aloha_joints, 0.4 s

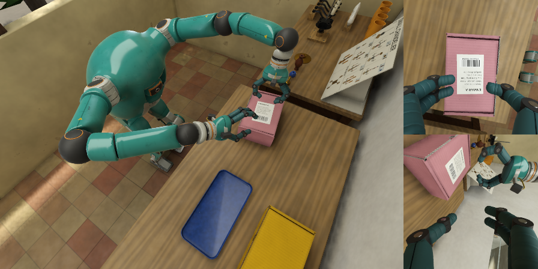R joints 138 81 -106 104 -39 6 129, 668 -95 205, 61 73 -30, -4 41 91, 50, tips 0 -34 145, 12 33 147, -12 33 146. L joints 138 39 -92 37 -59 92 -145, 680 83 159, 2 -23 -97, -100 -9 0, 51, tips 0 34 131, 12 -33 132, -12 -36 133. Torso joints 322. Base. Camera 747 -516 785, -30 44 -84, 87 48 -6
[2.416, 0.676, -1.597, 0.647, -1.030, 1.608, -2.538, 0.41, 0.000, 0.034, 0.131, 0.012, -0.033, 0.132, -0.012, -0.036, 0.133, 2.416, 1.409, -1.843, 1.807, -0.683, 0.112, 2.256, 0.40, 0.000, -0.034, 0.145, 0.012, 0.033, 0.147, -0.012, 0.033, 0.146, 0.322, 0.000, 0.000, 0.000]

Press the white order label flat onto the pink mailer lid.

[2.482, 0.754, -1.651, 0.595, -0.984, 1.708, -2.636, 0.40, 0.000, 0.034, 0.131, 0.012, -0.033, 0.132, -0.012, -0.034, 0.132, 2.412, 1.408, -1.840, 1.805, -0.682, 0.113, 2.255, 0.40, 0.000, -0.034, 0.145, 0.012, 0.033, 0.146, -0.012, 0.033, 0.146, 0.322, 0.000, 0.000, 0.000]
